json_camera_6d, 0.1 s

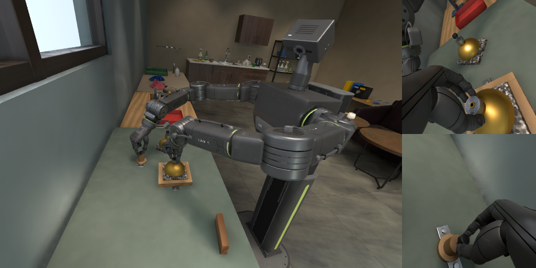R -263 79 784, -11 88 46, -67 27 -69, 4, tips 13 27 104, 13 50 105, 5 38 53, -9 36 47, -18 35 43. L -103 99 712, -11 89 44, 47 43 -77, 28, tips 14 -20 105, 20 -60 105, 4 -60 104, -7 -33 49, -18 -34 43. Base. Camera 512, 11 -88 -46
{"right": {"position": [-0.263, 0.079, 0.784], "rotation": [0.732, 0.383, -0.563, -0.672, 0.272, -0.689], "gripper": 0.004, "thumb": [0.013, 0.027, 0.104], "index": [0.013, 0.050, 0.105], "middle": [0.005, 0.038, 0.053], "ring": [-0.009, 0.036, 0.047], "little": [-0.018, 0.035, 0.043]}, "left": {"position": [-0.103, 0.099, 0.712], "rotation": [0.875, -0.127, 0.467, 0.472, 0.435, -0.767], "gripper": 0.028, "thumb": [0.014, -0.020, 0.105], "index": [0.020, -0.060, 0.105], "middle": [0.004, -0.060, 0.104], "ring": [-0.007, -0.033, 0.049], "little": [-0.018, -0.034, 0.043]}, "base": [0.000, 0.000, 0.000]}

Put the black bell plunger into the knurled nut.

{"right": {"position": [-0.263, 0.079, 0.784], "rotation": [0.732, 0.383, -0.563, -0.672, 0.272, -0.689], "gripper": 0.000, "thumb": [0.014, 0.041, 0.100], "index": [0.016, 0.035, 0.100], "middle": [0.005, 0.038, 0.053], "ring": [-0.009, 0.036, 0.047], "little": [-0.018, 0.035, 0.043]}, "left": {"position": [-0.102, 0.098, 0.713], "rotation": [0.539, -0.338, 0.771, 0.836, 0.327, -0.441], "gripper": 0.031, "thumb": [0.013, -0.017, 0.105], "index": [0.020, -0.061, 0.105], "middle": [0.004, -0.061, 0.104], "ring": [-0.008, -0.033, 0.052], "little": [-0.018, -0.033, 0.047]}, "base": [0.000, 0.000, 0.000]}
